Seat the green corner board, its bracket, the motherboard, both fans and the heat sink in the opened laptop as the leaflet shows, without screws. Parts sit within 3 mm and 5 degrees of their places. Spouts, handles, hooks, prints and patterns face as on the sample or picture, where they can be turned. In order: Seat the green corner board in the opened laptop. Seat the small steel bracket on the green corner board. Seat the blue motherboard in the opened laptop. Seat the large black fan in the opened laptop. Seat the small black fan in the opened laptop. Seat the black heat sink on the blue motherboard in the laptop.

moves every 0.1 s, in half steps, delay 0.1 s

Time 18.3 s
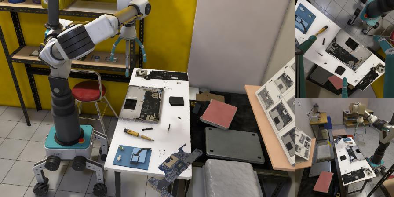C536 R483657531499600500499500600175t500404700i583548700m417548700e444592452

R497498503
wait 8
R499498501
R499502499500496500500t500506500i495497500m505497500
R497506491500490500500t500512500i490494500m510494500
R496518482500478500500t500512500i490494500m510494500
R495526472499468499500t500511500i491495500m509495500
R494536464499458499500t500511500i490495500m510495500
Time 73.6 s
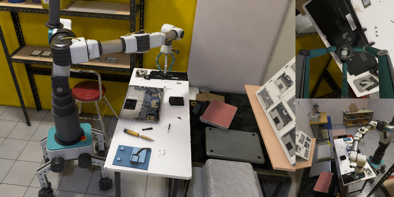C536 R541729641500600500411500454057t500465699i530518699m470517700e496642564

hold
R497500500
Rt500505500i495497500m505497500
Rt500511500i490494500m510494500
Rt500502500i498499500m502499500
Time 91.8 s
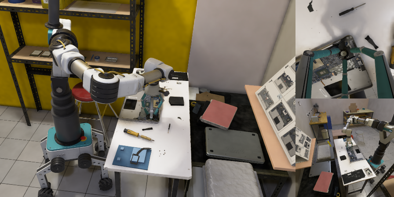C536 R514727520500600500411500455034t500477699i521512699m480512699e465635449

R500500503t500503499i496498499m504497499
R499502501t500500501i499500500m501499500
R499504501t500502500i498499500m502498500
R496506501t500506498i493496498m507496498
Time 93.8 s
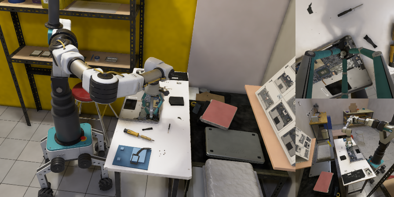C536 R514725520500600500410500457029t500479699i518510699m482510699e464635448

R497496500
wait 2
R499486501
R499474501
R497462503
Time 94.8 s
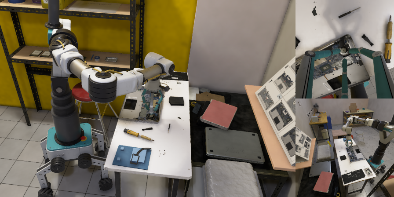C536 R514719520500600500410500457029t500479699i518510699m482510699e464634448

hold
hold
Rt500496501i504502501m496502501
Rt500478505i519511505m481511505
Rt500457505i535520505m465521505
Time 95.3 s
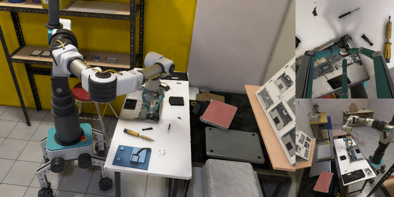C536 R514719520500600500410500457035t500476700i521512700m479512700e463633448

Rt500444501i551529501m449530501
Rt500456496i540523496m461523496
Rt500473495i527516495m473515495
Rt500487496i512507496m488507496
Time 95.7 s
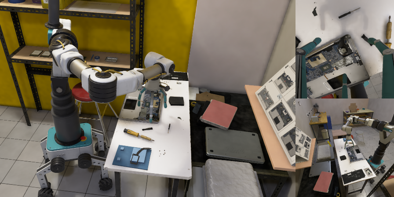C536 R514719520500600500410500457160t500413702i575543702m426543702e464633448

hold
hold
R504500496500502500500
R513502488500504500500e496498496
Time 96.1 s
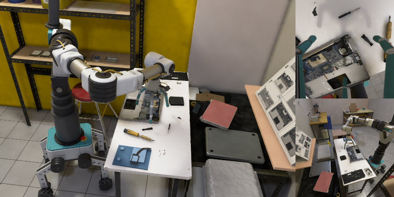C536 R514719520500600500410500457175t500404699i583548699m417548699e464633448

R530508474500506500500e499500499
R548514460499510499500
R564520448499512499500
R571524441499514499500
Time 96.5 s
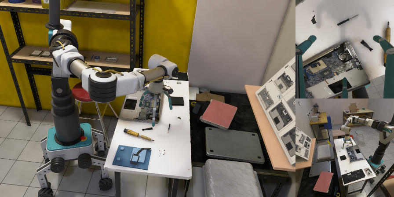C536 R520720515500600500408500461175t500404699i583548699m417548699e464633447

R567528445499512499500
R556528455499510499500
R536528471499506499500
R520524484499504499500
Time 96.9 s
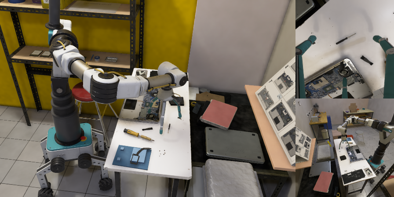C536 R531725506500600500406500467175t500404699i583548699m417548699e465635448

R507518493
R500512497
hold
hold
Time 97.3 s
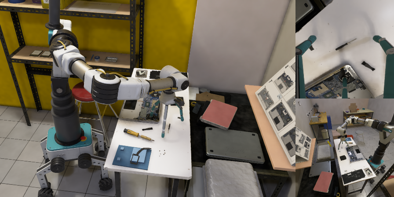C536 R533729505500600499405500468175t500404699i583548699m417548699e466636449

R497500500m500500501
R499500499
R497500497
R497500497
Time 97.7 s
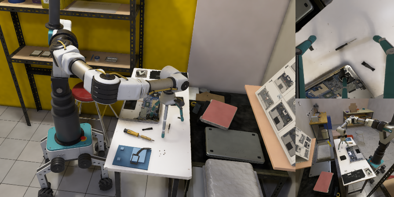C536 R533729505500600500405500468175t500404699i583548699m416549699e466636449

hold
Rm502500501
R497494500m503500501
R497488500
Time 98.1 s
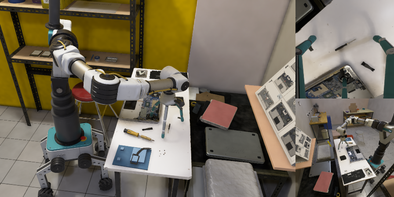C536 R533729504500600500405500469175t500404699i583548699m415548699e466636449

R497476500
R499466501m503499500e497488500
R497460503m500499500
R497462503
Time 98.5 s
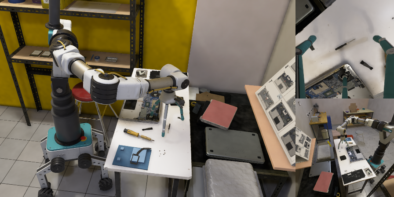C536 R533726504500600499405500468175t500404699i583548699m418548700e465635448

R497474503
hold
R499492501
hold
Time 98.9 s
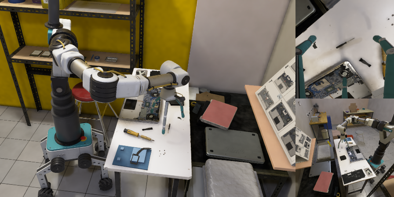C536 R533722504500600499405500468175t500404699i583548699m417548700e465634448

hold
hold
R490486493t500507500i494497500m504498499
R484474480t500512500i490494500m509495499
R467470457t500513500i489494500m510495499
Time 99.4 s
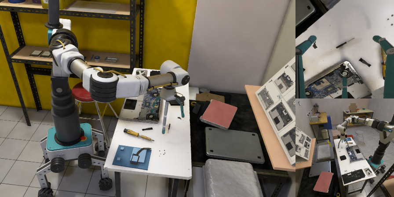C536 R533721504500600499405500468175t500406699i581547699m418547700e464634448

R454474434t500513500i490494500m511494500
R440484411t500513500i489494500m511494500
R431492398t500513500i490494500m511493500
R425496389t500513500i489494500m511493500
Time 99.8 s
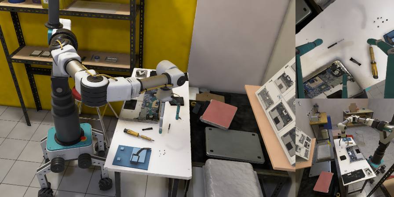C536 R527717494501600499405500468140t500425699i566538699m433539699e455635442

R424498388t500513500i489494500m511493500
R424496388t500513500i489494500m511494500
R424498388t500513500i489494500m511494500
R424500388t500512500i490494500m511494500e389542479
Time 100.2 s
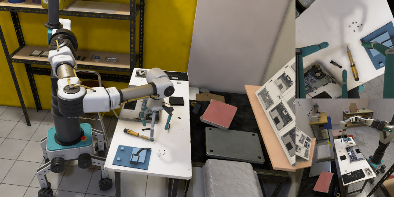C536 R515717476501600500405501468105t500443699i552530699m448530699e436640433

R424504388t500512496i490494500m511494500
R425514389t500512486i490494494m511494494
R428526395t500512476i490494485m510494484
R436538409t500511474i490494474m510494473e421526501
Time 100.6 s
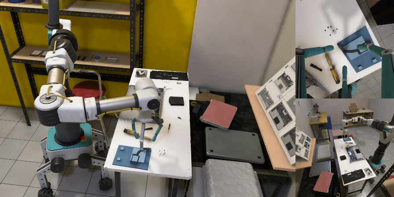C536 R503718457501600500405501468072t500460693i538522698m463522697e418647430

R450546426t500504487i491495476m508495476e441522501
R466548452501502501500t500503494i497498487m502499487e466514502
R481544474t500500499i501501501m499501501e484506501
R490534490t500505496i497498501m504498501e496506501
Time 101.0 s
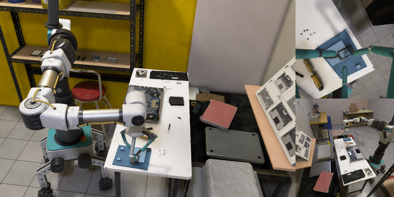C536 R495725444500600500405500468046t500470669i525515669m475515669e406651430

R496522498t500500499i499499497m502499498e500502500
Rt500503498i495497494m505497494
Rt500508496i490494492m510494493
Rt500499501i501501500m498501500
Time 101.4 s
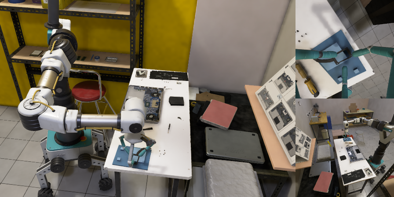C536 R494730442500600500405500469041t500473667i523514668m477513667e405651430

hold
hold
Rm498501501
R499498501
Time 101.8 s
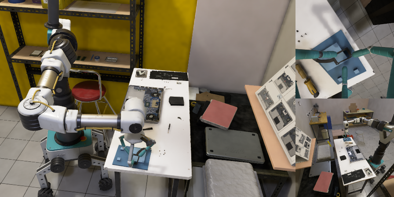C536 R494730442500600500405500469043t500472668i524514668m476514667e405651430

hold
R499502501
R498506504499498499500
R498514504
R498520504
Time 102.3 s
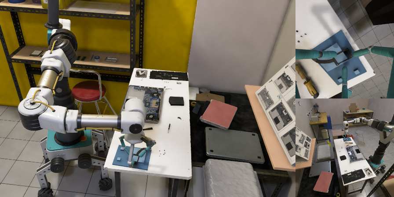C536 R494731443500600500405500469044t500472668i524514668m475514668e405651430

R498522504
R500520503
R497512503
R497506503
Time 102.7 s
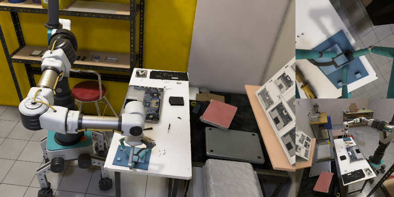C536 R494735443500600500405500468044t500472668i524514668m475514668e406651430

hold
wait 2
Rt500505500i496497500m504497500
hold
R497500500499500501500t500505500i496497500m504498500
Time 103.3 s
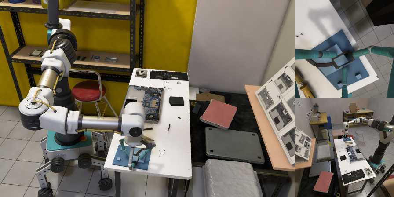C536 R494736443501600500405501468041t500473667i523514668m476513668e406651430

Rt500501500i498499499m502499499
Rt500502500i497499499m503499499
hold
Rt500502499
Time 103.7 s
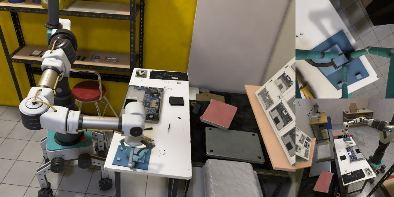C536 R494736443500600499405500468033t500477667i520511667m480512667e406650429

Rm502498499
hold
R499498501
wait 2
R499496501
R497492500
R497484500
R499474501
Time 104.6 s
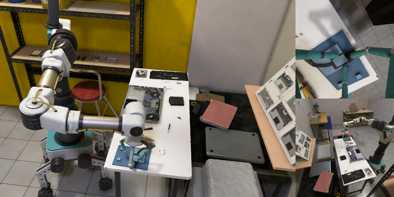C536 R494736443500600499405500468033t500477667i519511667m480512667e406650429

R497466503e499508501
R497462503e497504500
R499466501e497504500
R499474501
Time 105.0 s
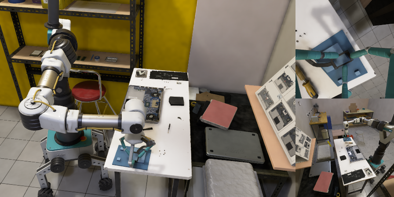C536 R494732443500600499405500468032t500477667i519511667m480512667e405651430

R499484501i500499500m501497499
hold
hold
Ri499500499
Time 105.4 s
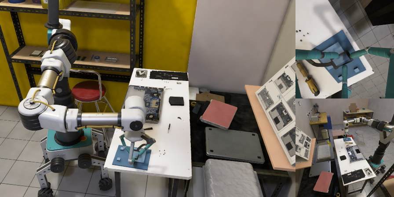C536 R494729443500600499405500468033t500477667i519511667m480512667e405651430

hold
hold
R500486514
R502476528
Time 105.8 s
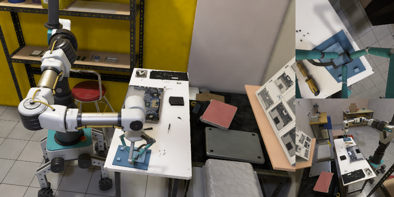C536 R494729443500600499405500468033t500477667i518511666m480511667e405651430

R507474560
R512480585
R515488609500498500500e547490500
R518494626
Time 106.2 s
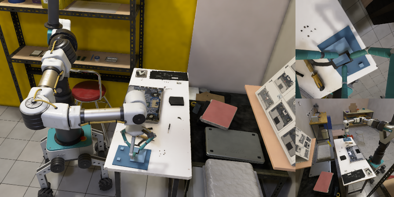C536 R495726450500600499405500468033t500477667i518511666m479511667e408650429

R519496634501498499500
R519498639
R519498639
R519498639503498500500
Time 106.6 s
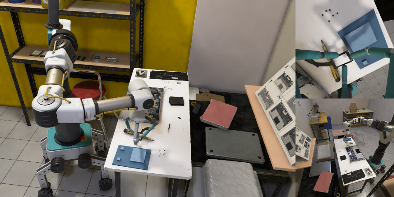C536 R498725471500600499405500468033t500477667i518511666m479511667e419646430

R519496639
R517496638i500499500m502498499
R517496638e616464539
R517498638500498500500
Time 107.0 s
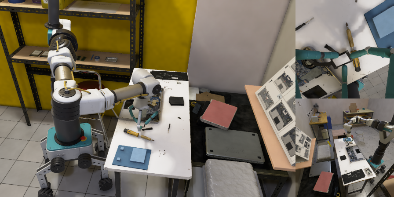C536 R502725493500600499406500467033t500477667i518511666m480511667e436641434

R519498639t500501500i499500500m502500500
R520498638t500501500i498500500
R517498638501498499500t500499501i499500501
R519498636t500501500i498499500m502499500e608476579
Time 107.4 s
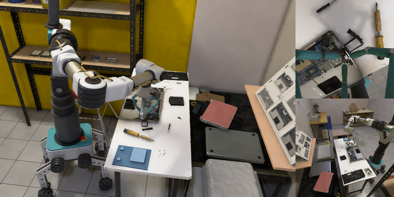C536 R505725515500600499406500466028t500479666i518510666m482510667e457635443

R516506631t500500501i501500501m500500501e601480583
R515514615e588486582
R509514577
hold
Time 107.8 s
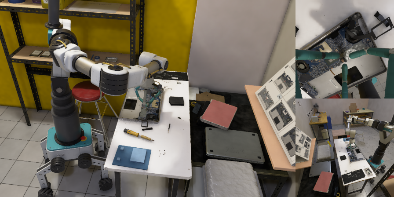C536 R508726536501600499406500465028t500479667i517510667m483510667e475631458

hold
hold
R497498500
Rt500499500i502501500m498501500
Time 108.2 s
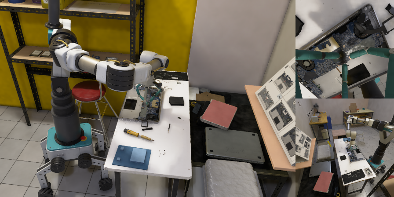C536 R508727541501600500406500465028t500479667i518510668m483510667e478631461

R497488494t500493500i507504500m493504500
R498480483499498501500
R495476460497496500500
R492480436496494501500i501501500
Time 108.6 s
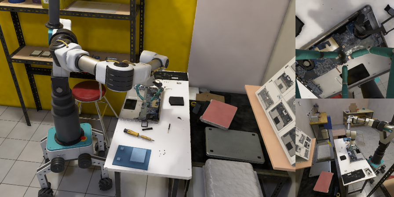C536 R508726540501600500406500465041t500473667i524513668m477513668e477631460

R490490411496492501500
R487500394494490503500
R488508385494490503500
R488512382494490503500
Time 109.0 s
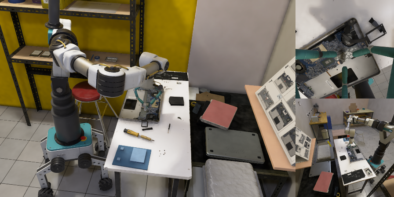C536 R507725527500600498408499461043t500472667i525514668m476514668e469632452

R488512388493490501500
R489510398493492501500
R491512421496492501500
R493514443
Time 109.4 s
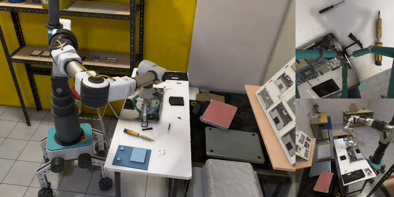C536 R506727509499600495410497456043t500472667i525514668m476514668e455636442

R494512467
R495506486497498500500
hold
hold
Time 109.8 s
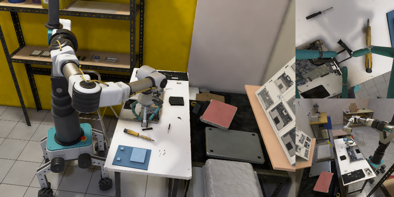C536 R505729501498600494411496454043t500472667i525514668m476514668e450638439

hold
R499502501
R500506503
R498516504e503498500
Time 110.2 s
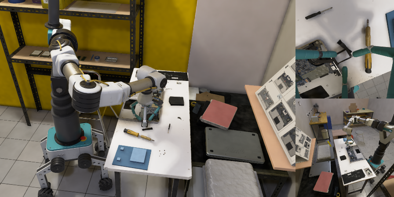C536 R505729501499600493411496454043t500472667i525514668m476514668e450638439

R498520504e503498500
R497522503e506496503
R499518501e500504500
R499512501e499504499
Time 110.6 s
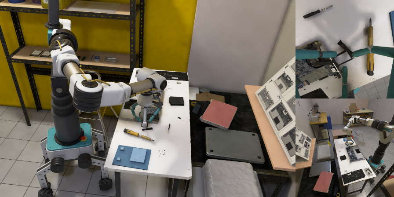C536 R505732501499600493411496454043t500472667i525514668m476514668e451638440

R499508501e497504497
Re497502497
R499500501
hold
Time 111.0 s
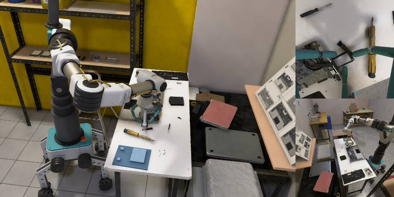C536 R505735501499600493411496454043t500472667i525514668m476514668e452638440

hold
hold
Rt500505500i496498500m504497500
hold
Rt500505500i496497500m504498500
